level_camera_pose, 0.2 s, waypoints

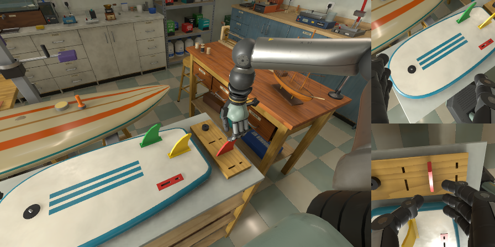R 177 504 483, 2 100 -3, 45 -4 -89, 28, tips 0 -24 145, 23 22 146, 0 22 146, -23 22 146. L -396 284 141, 6 78 62, 98 5 -17, 126, tips 0 76 145, 23 -74 147, 0 -74 147, -23 -74 147. Base. Head -27 43. Camera 654, 0 69 73, 100 0 0
R544626371502600497545496411028t500500500i500500500m500500500r500500500 L401571285506578562598505483126t500500500i500500500m500500500r500500500 B500500500 E500500

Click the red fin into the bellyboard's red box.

R544635371501600497544497410028i500501500r500499500 E501500
